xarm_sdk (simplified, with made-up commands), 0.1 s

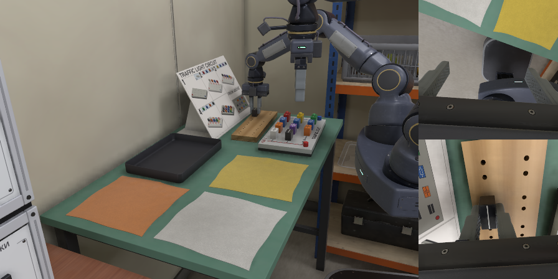R 539 -495 48, 0 0 -100, -98 20 0, 21. L 369 210 323, 0 0 -100, 0 -100 0, 110. Base. Camera 390 1112 550, 21 -91 -37, -98 -20 -4
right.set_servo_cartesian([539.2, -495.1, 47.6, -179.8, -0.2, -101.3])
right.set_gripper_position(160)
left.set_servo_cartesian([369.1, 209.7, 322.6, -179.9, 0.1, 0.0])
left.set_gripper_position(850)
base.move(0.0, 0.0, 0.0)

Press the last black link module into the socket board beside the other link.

right.set_servo_cartesian([538.9, -495.0, 63.6, -179.7, -0.2, -101.3])
right.set_gripper_position(0)
left.set_servo_cartesian([369.0, 209.9, 322.6, -179.9, 0.1, 0.0])
